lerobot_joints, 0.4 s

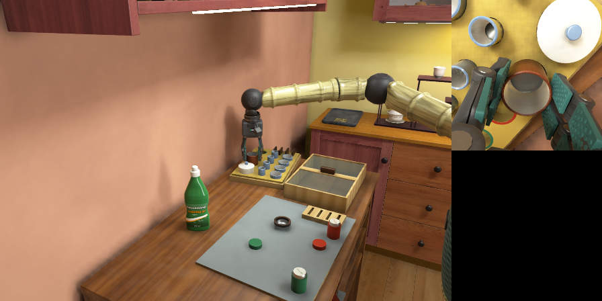R joints 102 37 75 75 102 85 -85, 904 -258 822, -1 1 -100, 86 51 0, 48. Torso joints 463. Camera 224 939 1408, 52 -77 -38, -83 -55 -2
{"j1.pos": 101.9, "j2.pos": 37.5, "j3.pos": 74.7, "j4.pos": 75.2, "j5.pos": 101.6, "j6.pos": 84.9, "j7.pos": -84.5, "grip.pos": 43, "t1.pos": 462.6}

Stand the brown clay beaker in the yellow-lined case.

{"j1.pos": 101.2, "j2.pos": 37.5, "j3.pos": 74.5, "j4.pos": 75.4, "j5.pos": 101.2, "j6.pos": 84.0, "j7.pos": -84.4, "grip.pos": 38, "t1.pos": 462.6}
